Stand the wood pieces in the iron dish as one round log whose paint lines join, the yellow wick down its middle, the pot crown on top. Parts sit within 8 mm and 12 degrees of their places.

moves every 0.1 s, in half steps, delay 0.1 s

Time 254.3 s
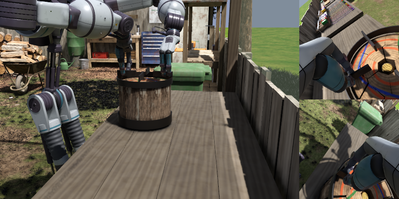C515 R467562609499600499516501599000t522548653i533568654m506569653e396495496 L519562599500600499516501599000t522454653i530434654m505434655e515469731

R500498500 L498498501
R500500500 L498500501
R500502500 L498502501
R500504500 L498504501
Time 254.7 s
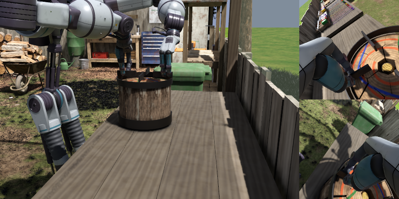C515 R467562609499600499516501599000t522548653i533568654m506569653e396496496 L519562599500600499516501599000t522454653i530434654m505434655e515470731

R500506500 L498504501
R500506500 L498504501
hold
L498498501
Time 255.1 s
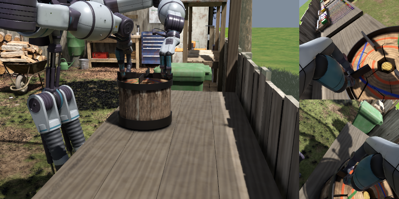C515 R467564609499600499516501599000t522548653i533568654m506569653e396497496 L519564599500600499516501599000t522454653i530434654m505434655e516471731

hold
Rt506533485
R501498502 L498498501
R501504502 L498504501e500494496
